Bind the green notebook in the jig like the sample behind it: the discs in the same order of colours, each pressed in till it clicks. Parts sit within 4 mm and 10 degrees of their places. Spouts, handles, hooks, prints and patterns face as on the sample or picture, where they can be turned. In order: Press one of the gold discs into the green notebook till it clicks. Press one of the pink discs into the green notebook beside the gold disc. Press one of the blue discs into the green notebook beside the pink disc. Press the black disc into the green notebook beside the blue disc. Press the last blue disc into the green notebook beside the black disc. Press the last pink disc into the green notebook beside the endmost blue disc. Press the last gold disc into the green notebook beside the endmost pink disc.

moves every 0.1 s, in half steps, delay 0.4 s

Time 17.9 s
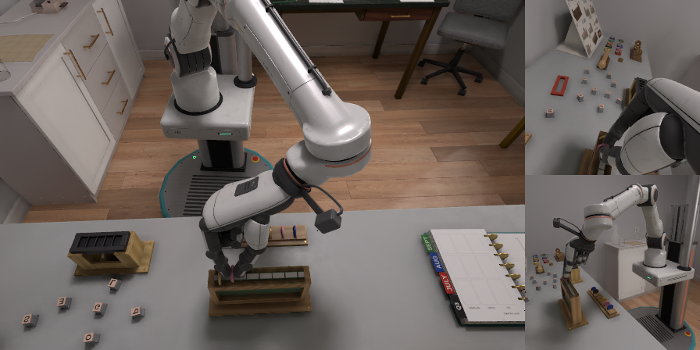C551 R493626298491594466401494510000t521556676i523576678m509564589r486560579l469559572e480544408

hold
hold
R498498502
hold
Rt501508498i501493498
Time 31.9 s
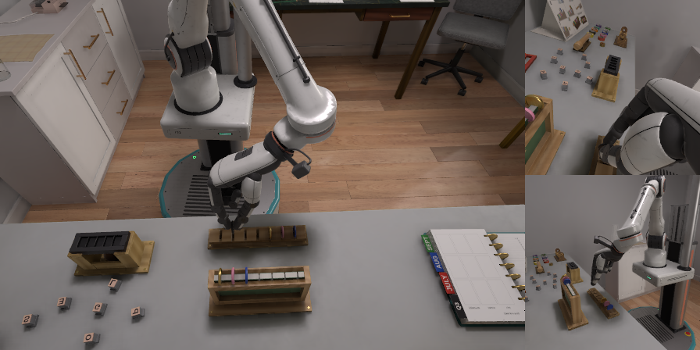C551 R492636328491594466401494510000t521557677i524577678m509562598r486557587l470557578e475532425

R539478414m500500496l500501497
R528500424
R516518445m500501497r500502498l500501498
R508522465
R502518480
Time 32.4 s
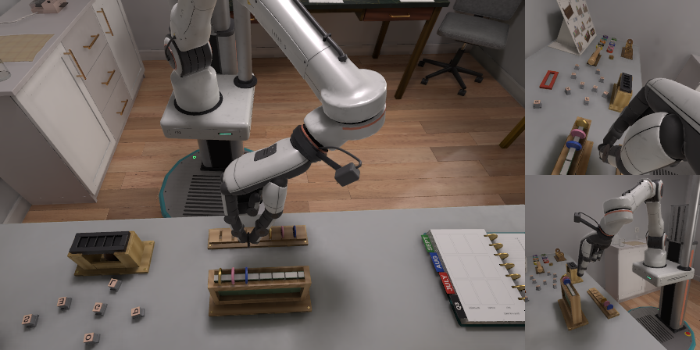C551 R503621308491594467401494511000t521557677i524577678m509562592r486558582l469559574e483542413

R499510492m500501499r499502499
hold
hold
hold
R498500502
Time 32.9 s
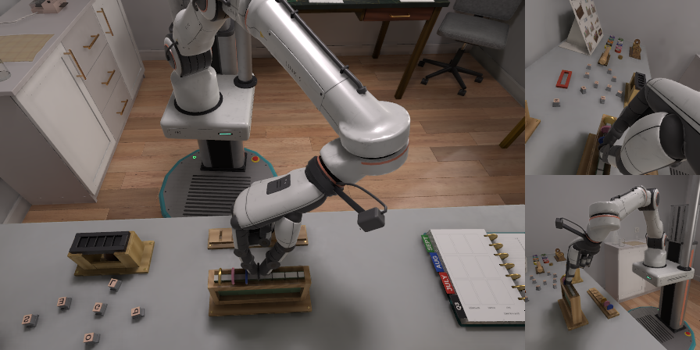C551 R505626299490594467401494510000t521557677i524577678m509563589r486560580l469560572e487550406

R498504502
R498508502
R498508502
R498504502
hold
hold
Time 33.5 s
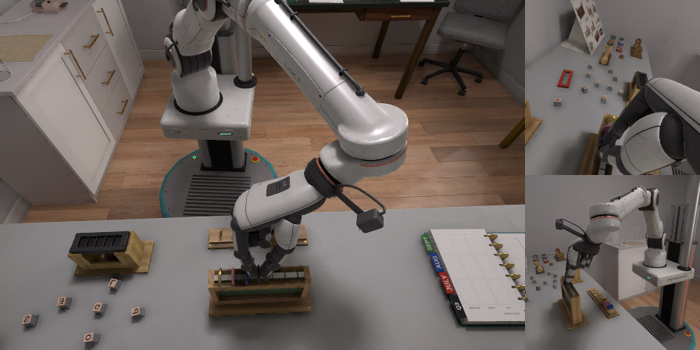C551 R505627299491594466401494510000t521557677i524577678m509564589r486561579l469560572e487550406

R500498502t502508498i501493498
Rt500503499i500498499
R500498502t500499500i500501500
R500498502t500498500i500501500
Rt500498500i500502500
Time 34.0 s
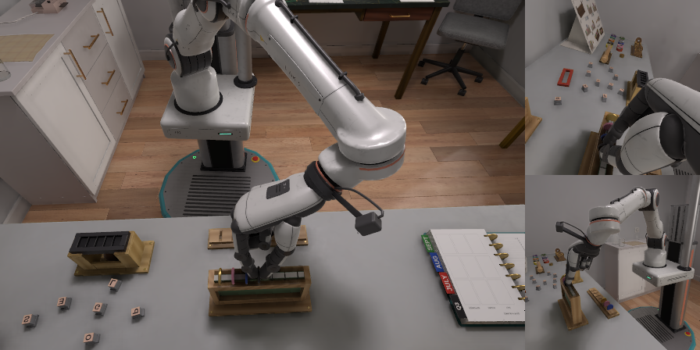C551 R505628299491594466401494510000t521556677i524577678m509564589r486561579l469560572e487550406

R500496504t500498500i500503500
R500490504t500497500i499504500
R498484502t500504500i499498501m499498517r500496515l501496513
R496480502t500506500
R496482502i500494500
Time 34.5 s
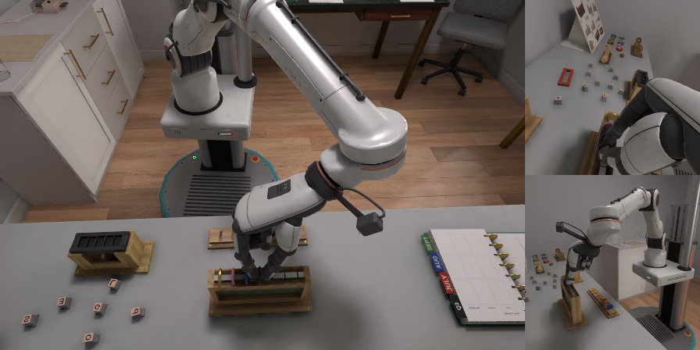C551 R506628299491594466401494510000t521554677i523578678m509564589r486561579l469560572e487550406

R496488502t500503499i501495498r500500503
Rt501506498i502491498m500500498r500500498l501500498
R498502502t501510497i502489497m501499495r500500496l501500496
R498508502t500508498i501491498r500500496l501501496
R498516502t500504499i500495498m500500495r500500496l501501496
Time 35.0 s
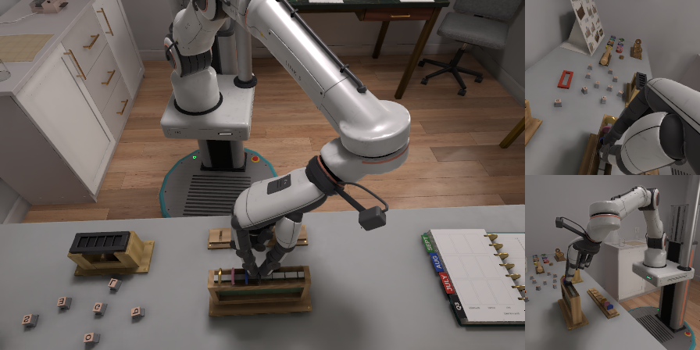C551 R506625299491594466401494510000t521558677i523578679m508562605r486557594l469556585e487549406

R498520504t500503499i500497499m500500496r500500496l501501497
R498522504t501505499i501496499m500501498r500501497l500500498
R500528502t500507498m500501498r500502498l500500498
Ri501495498r500502498
Rm500500498
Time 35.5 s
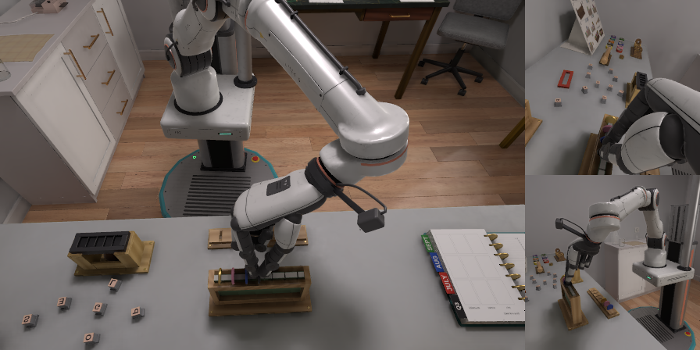C551 R505626298491593466401494510000t521560676i524571678m509562599r486557589l470557580e487549406

hold
hold
R496504504
R497482506t500504499i501495499
R505470515t500501500i500499500
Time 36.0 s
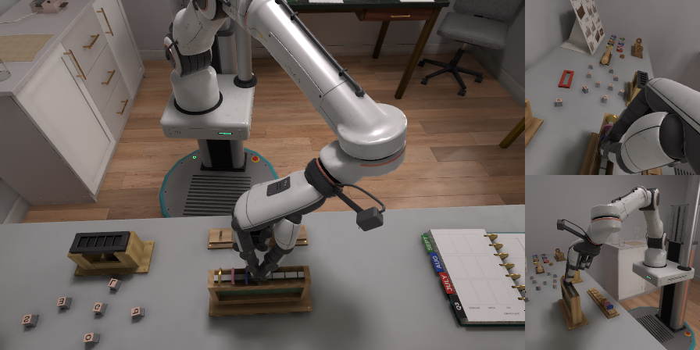C551 R506627298491593465401494510000t522561676i524573678m509563597r486559586l470557578e487549406

R515466530t501499500i500502500m500500502r500499502l500500502
R530480555t501493500i498509501m500500506r500500503l500499503
R544498577i498509501m500500507r500500503l501498504
R547514585i499504499m500500506r500500503l501498504
R546530583r500500503l500500503
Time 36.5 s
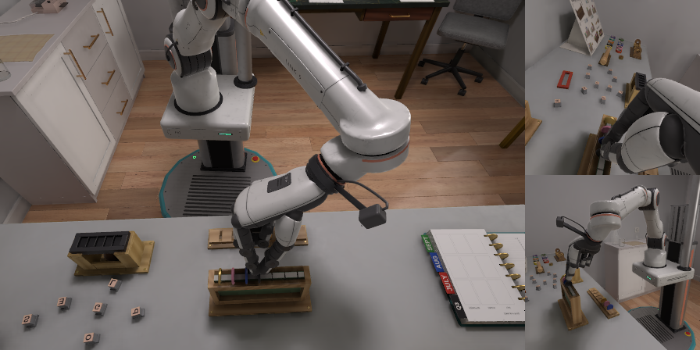C551 R506624300491594466401494510000t521560677i524574679m509562596r486559585l470557577e486549407

R542544577m500500502r500500503l500500502
R541556573m500500502r500500503l500501502
R534568562r500499502
R525576549r500499502
R515568532
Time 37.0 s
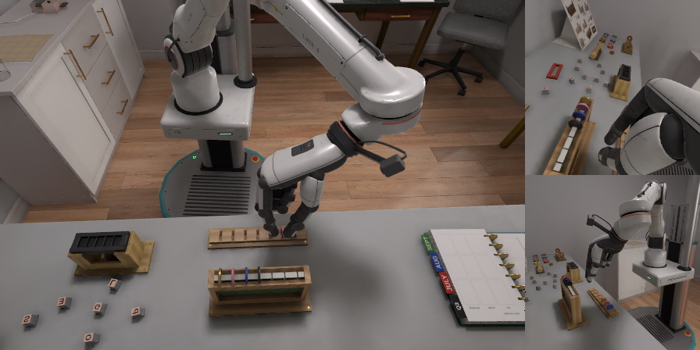C551 R517625319491593465401494510000t522553677i523581678m509562604r486558590l470555583e489542417

R508554517
R503538508
R500526504
R498508502
hold
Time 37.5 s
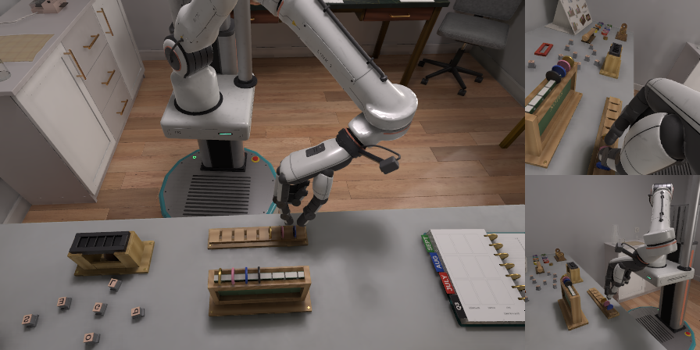C551 R526643333490593465401493510000t522553677i523581678m509562606r486557594l469556585e495544420

hold
hold
R498512502
R496524502
R496524502
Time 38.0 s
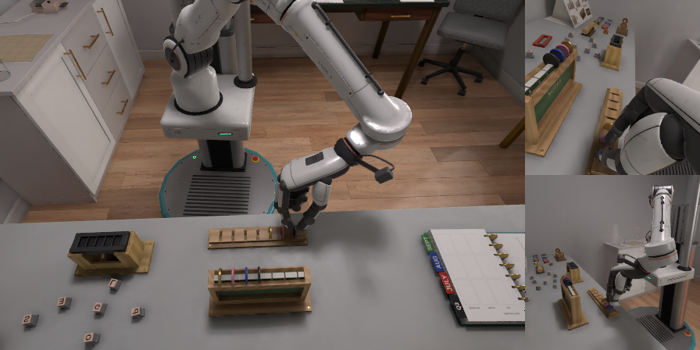C551 R527649335491594466401494510000t522553677i523581678m509562606r486557594l469556585e496546419

R498514502t499503500i500498500
R500506502t499505500i500496500
Rt500505500
Rt500503500i500495500
R498496502t501503499i501497499m500500499
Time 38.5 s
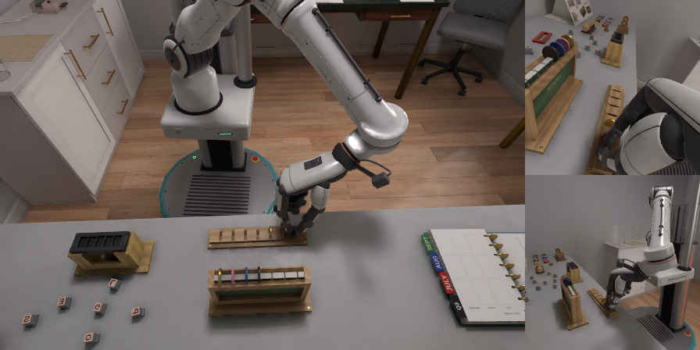C551 R526654334491594466401494510000t522553677i523581678m509562606r486557594l469556585e497547418

R496482502t501507497i501493497m500500496r500500497l501500497
R494462497t501510496i502491496m500499495r500500496l501501496
R491432489m500500495r500500496
R484410476t501510497m500500495r500500496l501501496
R476402461m500500496r500500496
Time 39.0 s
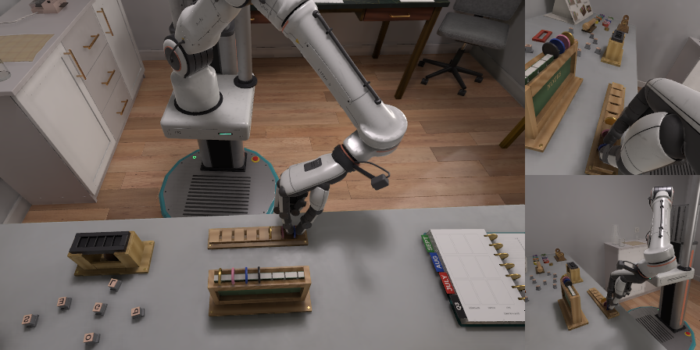C551 R527654334491594466401494510000t521556677i523578679m509562605r486557594l469556585e497547418

R469412451m500500496r500500496l501501497
R464422436m500500496r499501496l500501497
R461434428
R459454415m500500496r500501496l500501497
R461476411m500500496r500501496l500501497
